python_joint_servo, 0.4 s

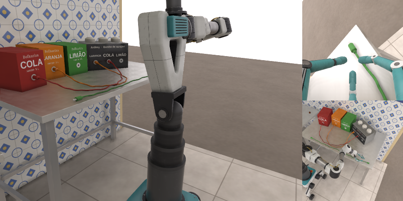R joints 86 107 -101 124 28 -80 -72, 390 -758 894, 21 -75 -63, -17 61 -77, 28, tips 0 -20 200, 17 10 200, -18 10 200. Torso joints 261. Base. Camera -329 768 1178, 45 -83 -33, -87 -49 4
arm.servo_j([1.494, 1.866, -1.763, 2.166, 0.490, -1.397, -1.265])
arm.gripper.move(0.028)
arm.move_thumb(0.000, -0.020, 0.200)
arm.move_index(0.017, 0.010, 0.200)
arm.move_middle(-0.018, 0.010, 0.200)
torso.move(0.261)
base.move(0.000, 0.000, 0.000)

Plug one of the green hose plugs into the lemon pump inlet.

arm.servo_j([1.477, 1.859, -1.783, 2.144, 0.474, -1.383, -1.232])
arm.move_middle(-0.017, 0.010, 0.200)
